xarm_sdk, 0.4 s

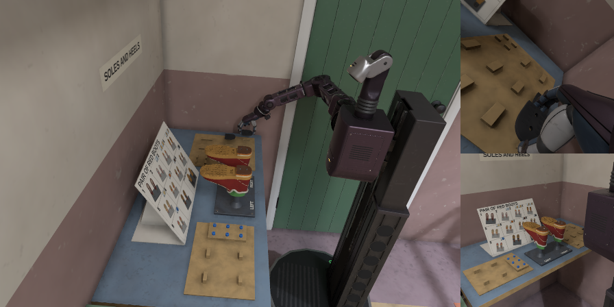R 477 -448 832, 0 0 -100, 99 13 0, 53, tips 13 7 105, 20 72 106, 6 72 105, -8 35 47, -18 35 43. Base. Camera 350 1011 1676, 12 -82 -56, -98 -18 6
arm.set_servo_cartesian([477.3, -448.2, 831.9, 179.9, 0.1, 97.3])
arm.set_gripper_position(557)
arm.move_thumb(12.6, 6.5, 104.6)
arm.move_index(20.4, 72.1, 105.5)
arm.move_middle(5.5, 71.9, 105.1)
arm.move_ring(-8.3, 35.0, 47.1)
arm.move_little(-18.4, 35.1, 42.7)
base.move(0.0, 0.0, 0.0)

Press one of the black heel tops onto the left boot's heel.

arm.set_servo_cartesian([470.5, -365.6, 881.6, 180.1, 0.0, 97.3])
arm.set_gripper_position(399)
arm.move_thumb(13.4, 22.4, 103.5)
arm.move_index(19.5, 65.1, 105.5)
arm.move_middle(5.3, 64.1, 104.1)
arm.move_ring(-8.4, 35.1, 47.0)
arm.move_little(-18.1, 35.1, 42.5)
base.move(-0.1, -0.1, 0.0)
